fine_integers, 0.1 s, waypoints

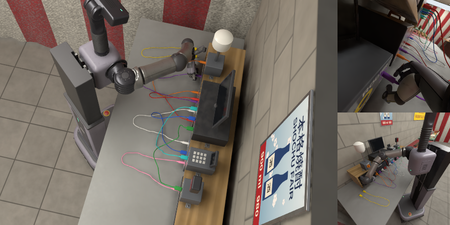R 533 -191 33, 31 -35 -88, -75 -66 -1, 15, tips 15 20 90, 14 59 91, 5 37 56, -8 34 51. Base. Camera -329 -879 1816, 30 30 -91, 81 -59 7
53311,-19080,3260,26225,-11824,6518,1540,1490,2014,9044,1405,5943,9120,547,3686,5635,-841,3431,5107,0,0,0

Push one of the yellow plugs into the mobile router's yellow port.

52657,-18219,4828,26229,-11770,6502,1627,1409,1978,8991,1401,5936,9150,548,3685,6137,-839,3374,5541,-33,-46,8
